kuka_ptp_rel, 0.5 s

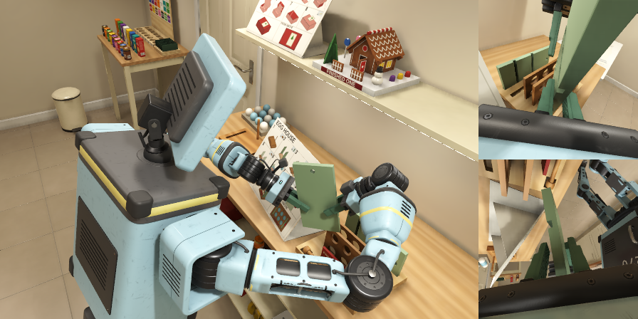R joints 98 51 -69 84 123 -96 -76, 481 -243 246, -26 59 -76, -91 -41 0, 32. L joints 87 15 -82 108 34 -38 42, 451 -177 224, 38 -86 -34, -92 -40 0, 14. Torso joints 480. Base. Camera -250 -692 999, 52 63 -58, 78 -63 1

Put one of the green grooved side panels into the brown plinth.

R: PTP_REL {A1 1.63, A2 -0.11, A3 0.86, A4 -2.93, A5 0.48, A6 -2.89, A7 -0.46}
R: GRIP(33.8)
L: PTP_REL {A1 0.00, A2 -0.04, A3 0.04, A4 0.07, A5 -0.29, A6 -0.11, A7 -0.04}
L: GRIP(0.3)
